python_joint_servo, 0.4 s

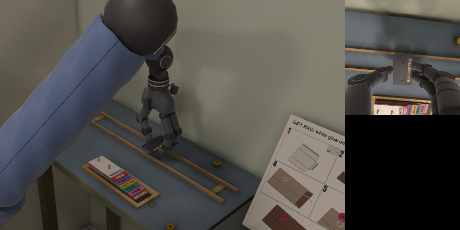R joints 144 17 -126 112 -55 40 -106, 657 -18 56, 0 0 -100, 30 -95 0, 46, tips 0 -35 177, 15 33 178, -15 34 178. Torso joints 387. Base. Camera 90 -1007 775, 46 74 -48, 86 -51 4
arm.servo_j([2.505, 0.294, -2.203, 1.962, -0.954, 0.699, -1.849])
arm.gripper.move(0.046)
arm.move_thumb(0.000, -0.035, 0.177)
arm.move_index(0.015, 0.033, 0.178)
arm.move_middle(-0.015, 0.034, 0.178)
torso.move(0.387)
base.move(0.000, 0.000, 0.000)

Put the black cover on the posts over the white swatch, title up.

arm.servo_j([2.531, 0.326, -2.151, 2.005, -0.994, 0.718, -1.549])
arm.gripper.move(0.043)
arm.move_thumb(0.000, -0.033, 0.177)
arm.move_middle(-0.015, 0.033, 0.178)
torso.move(0.386)
